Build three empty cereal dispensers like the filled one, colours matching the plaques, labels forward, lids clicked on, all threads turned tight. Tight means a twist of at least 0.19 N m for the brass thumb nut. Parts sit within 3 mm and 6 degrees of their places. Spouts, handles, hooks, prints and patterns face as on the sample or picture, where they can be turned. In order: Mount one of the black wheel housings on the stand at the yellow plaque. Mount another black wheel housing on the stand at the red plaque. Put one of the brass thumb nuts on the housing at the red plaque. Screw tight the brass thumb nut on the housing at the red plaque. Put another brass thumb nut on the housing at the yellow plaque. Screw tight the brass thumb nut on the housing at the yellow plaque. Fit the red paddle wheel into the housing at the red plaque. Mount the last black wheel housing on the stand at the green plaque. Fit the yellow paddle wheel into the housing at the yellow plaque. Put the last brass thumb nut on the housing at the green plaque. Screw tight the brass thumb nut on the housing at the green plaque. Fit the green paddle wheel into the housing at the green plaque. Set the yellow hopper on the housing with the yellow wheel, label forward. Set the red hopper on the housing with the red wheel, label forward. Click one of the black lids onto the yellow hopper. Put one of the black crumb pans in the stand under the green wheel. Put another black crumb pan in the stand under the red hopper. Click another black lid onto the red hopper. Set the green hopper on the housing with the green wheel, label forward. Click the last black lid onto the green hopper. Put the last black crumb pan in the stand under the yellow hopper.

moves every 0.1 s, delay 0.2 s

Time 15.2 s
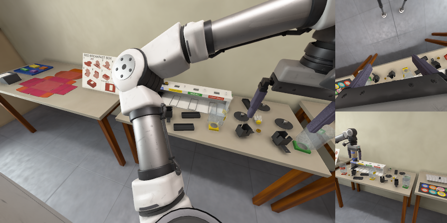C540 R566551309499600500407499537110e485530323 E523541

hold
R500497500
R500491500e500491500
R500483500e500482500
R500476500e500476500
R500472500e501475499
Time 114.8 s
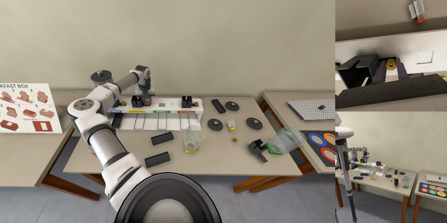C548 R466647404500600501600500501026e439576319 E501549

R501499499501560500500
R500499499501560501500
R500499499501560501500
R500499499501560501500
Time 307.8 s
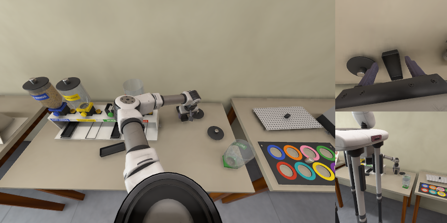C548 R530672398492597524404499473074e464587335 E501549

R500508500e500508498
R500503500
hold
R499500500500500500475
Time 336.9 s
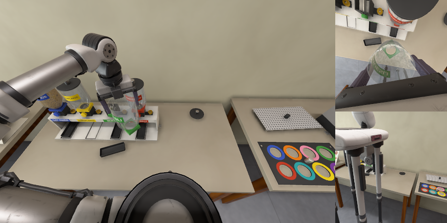C548 R453593345500600500589500546103e418544263 E501549

R461494544500481501500
R464498547500481501500
R467502549501481501500
R471508547501481501500
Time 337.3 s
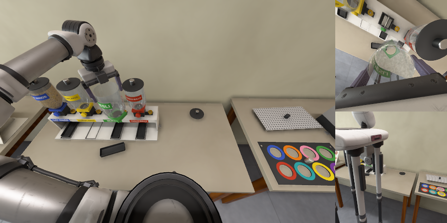C548 R433589363500600500571500571103e421543277 E501549

R474514542501481500500
R479517529500482500500
R485517517500484501500
R493511507501490501500
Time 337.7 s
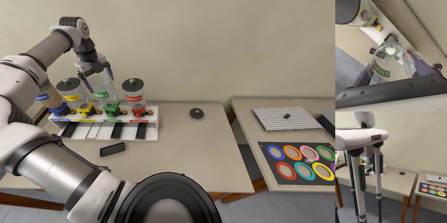C548 R422591378500600500552500586103e425545289 E501549

R498504503
hold
hold
hold
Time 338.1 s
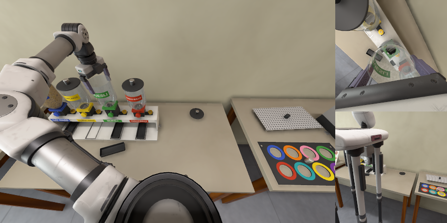C548 R417596383499600501538500593103e426548293 E501549

hold
R501503500500499500500
R501507501
R501511501
R501512500
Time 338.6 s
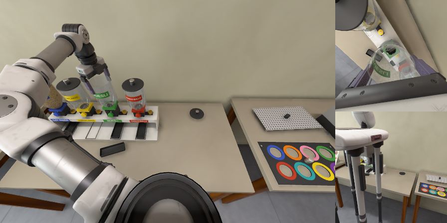C548 R418598383499600501537500593103e425549293 E501549

R500511500
R500509500
R501505500
hold
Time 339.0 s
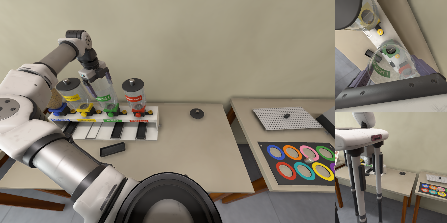C548 R418602383499600501537499593103e425551293 E501549

R501504500
hold
R501504500499500500507
hold
hold
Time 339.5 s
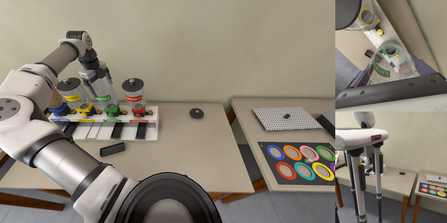C548 R418602383499600501537500593103e425551294 E501549

R500504500500500499500
hold
hold
hold
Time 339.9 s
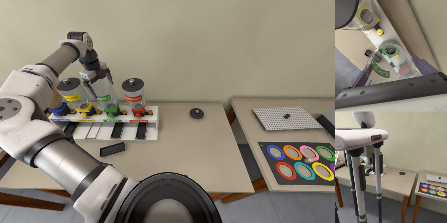C548 R418603383499600500537500593110e425551293 E501549

hold
hold
R500489500
R500478500
R501470502
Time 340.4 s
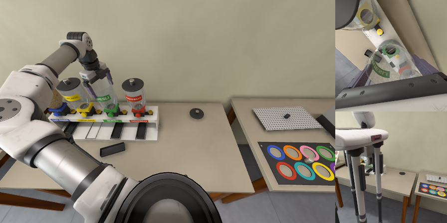C548 R418603383499600500537500593110e425551293 E501549

R503469505500500500460
R510474516500500500460
R518482528500500500460
R527491538
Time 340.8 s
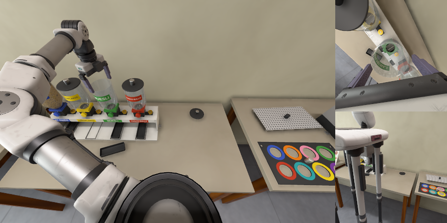C548 R419591385499600501537500593110e429546297 E501549

R533497541500500501460
R539502540500500501460
R543505536500500501472
R546509531
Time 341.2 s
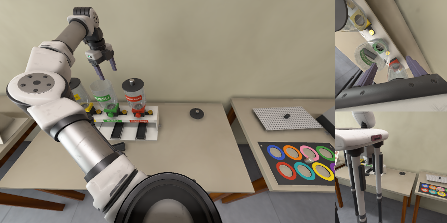C548 R430587400500600500537500593065e441547314 E501549

R548512527
R550515522
R552516517
R552518511
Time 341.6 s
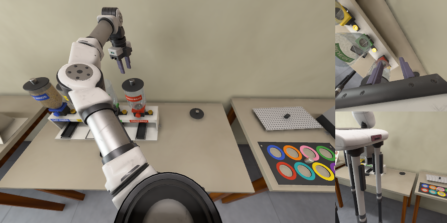C548 R449591412499600500537500593044e452549325 E501549

R552520507
R552522503
R552523500
R551525497
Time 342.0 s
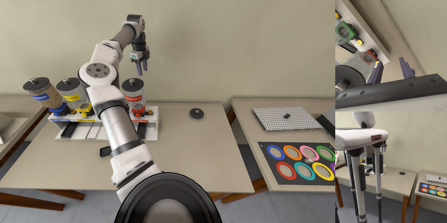C548 R467598417499600500537500593044e457551328 E501549

R550526495
R549527494
R549528492
R547530491
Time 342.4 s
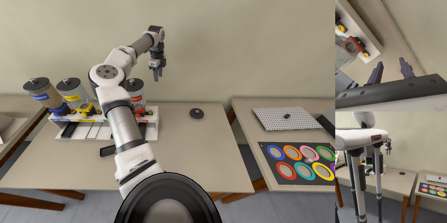C548 R488608416499600501537500593044e460554331 E501549

R547531491500501499500
R546532491
R545533491
R544534492
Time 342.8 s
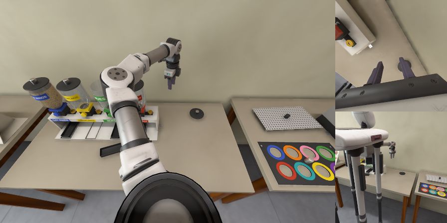C548 R510622413499600501538500593044e466560336 E501549

R543536493
R542538494
R541539496
R539540497
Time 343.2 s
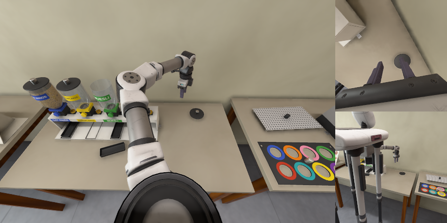C548 R528636410499600500538500593044e476567340 E501549

R538540499
R534538500500500500500
R530535502
R524529503
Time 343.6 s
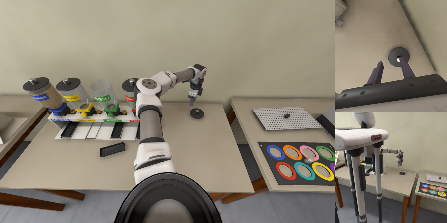C548 R542650410499600500538500593044e485574343 E501549

R518522502
R510512502
hold
hold
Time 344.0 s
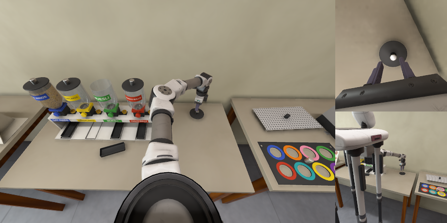C548 R553663411499600500538500593044e497582344 E501549

hold
hold
R500508501
R500517502
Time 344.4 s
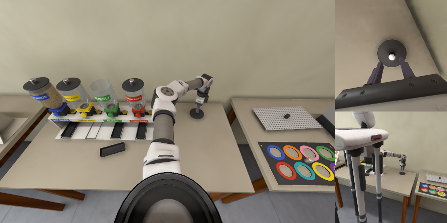C548 R554664411499600500538500593044e498583344 E501549

R500525501
R500527501
R500523500
R500516500
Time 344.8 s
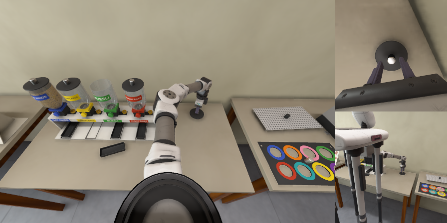C548 R554671411499600500538500593044e500587344 E501549

R500508500
hold
hold
R500500500500500500471
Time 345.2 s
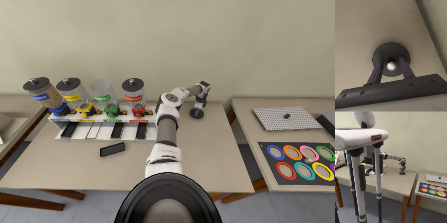C548 R554677412499600500538500593044e502591343 E501549

hold
hold
hold
hold
hold
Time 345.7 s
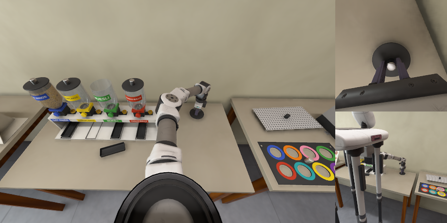C548 R554677412499600500538500593023e502591343 E501549

hold
R500500500500500500490
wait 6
R500489500
R500476500
R498460500
R495450499
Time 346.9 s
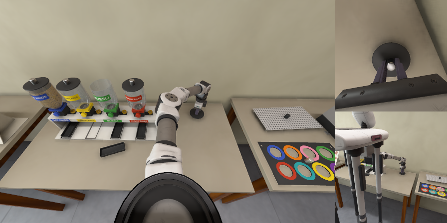C548 R554673411499600501538500593023e500588343 E501549

R488445499
R483445499
R477447498
R474448497
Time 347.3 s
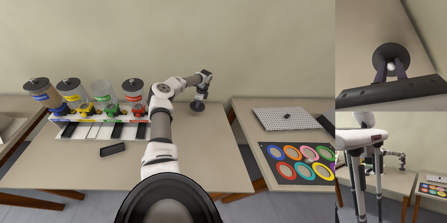C548 R550655411499600501538500592023e495579344 E501549

R470450496
R468452495
R465454495e468478488
R463455495
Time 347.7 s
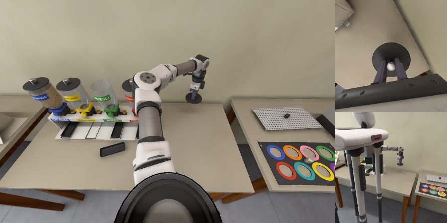C548 R538631409499600501538500593023e480564341 E501549

R461457495
R460459493
R459460493
R457461493
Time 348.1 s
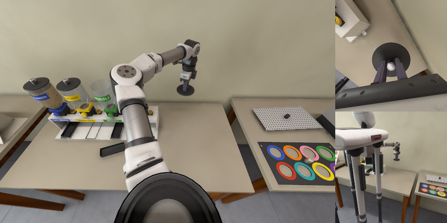C548 R522614406499600501538500592023e467555335 E501549

R456462493
R455463492
R455465492
R454467491
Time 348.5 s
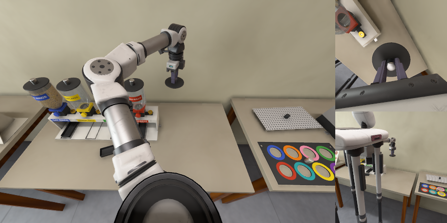C548 R504598403499600500538500592023e457547327 E501549

R453468491
R452469491
R451471490
R449473490
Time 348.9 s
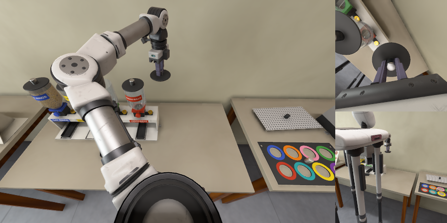C548 R485585399499600500538500592023e448542318 E501549

R448476490
R447478489
R446482488
R446486488
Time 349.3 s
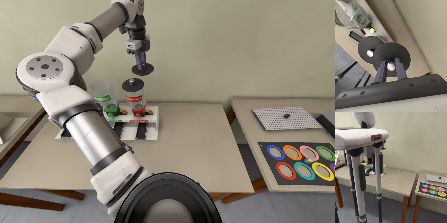C548 R464575394499600500538500592023e442538310 E501549

R445493488
R444500488
R445509487
R448516488
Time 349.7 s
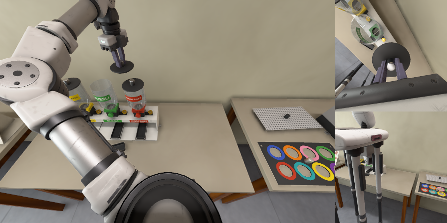C548 R442572389499600500538500592023e436538302 E501549

R454523490
R461528492
R471527494
R481520496
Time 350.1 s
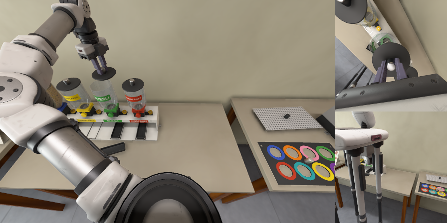C548 R423581384499600500538500592023e430543297 E501549

R491510497
R497503499
R500500500
hold
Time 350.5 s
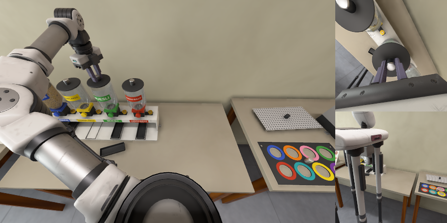C548 R417586383499600500538500592023e428546295 E501549

R501501500
R501506500
R501511500501500500500
R501514500
R501513500
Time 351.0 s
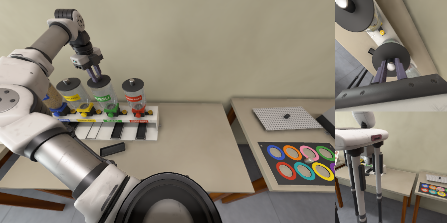C548 R418588383499600500538500592023e427547295 E501549

R500508499
R500503499
hold
hold
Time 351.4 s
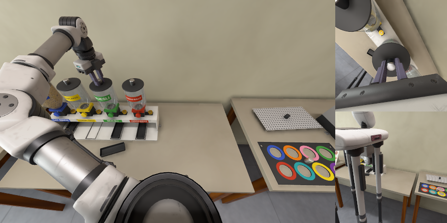C548 R418592383499600501538500592023e426548294 E501549

R501508500
R501512500
R501515500
R501517501
R501518501
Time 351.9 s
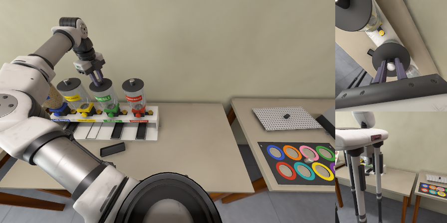C548 R417592384498600501538500592023e426548295 E501549

R501519501
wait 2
R501510501
R501502501
R501497501
R501493500
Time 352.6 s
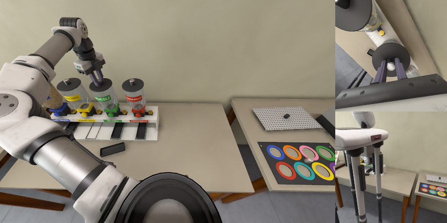C548 R417592383498600501538500592023e426548295 E501549

R501492500
hold
hold
hold
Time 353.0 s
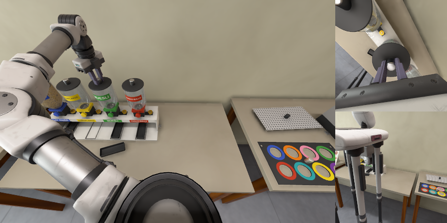C548 R418590383498600501538500592023e426547294 E501549

R501501500
R501503499
R501504499
R500503500500500498512
hold
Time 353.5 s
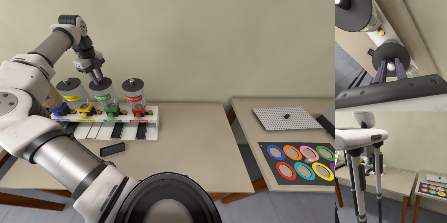C548 R418591383498600501538500592023e426547294 E501549

hold
hold
hold
hold
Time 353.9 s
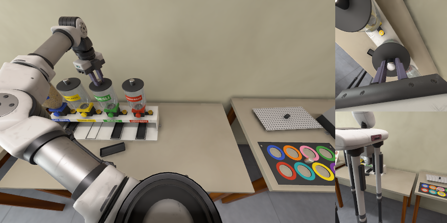C548 R418592383499600501538500592031e426548294 E501549

hold
hold
R500489499
R500478499
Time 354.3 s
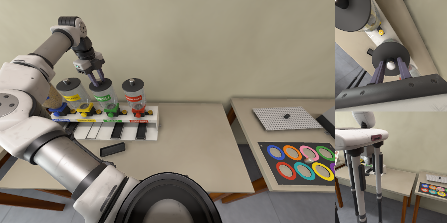C548 R418592383500600501538499592035e426548294 E501549

R498472495
R495476488500499500539
R490486473500498500500
R486496460500496499500
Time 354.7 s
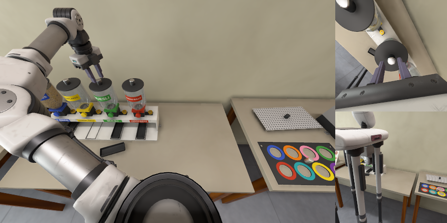C548 R417584382500600501538499592035e427545294 E501549

R485509451501494497500e478505449
R486519450501491496500e479511446
R488530452501489496500e481516447
R490536456500488496500
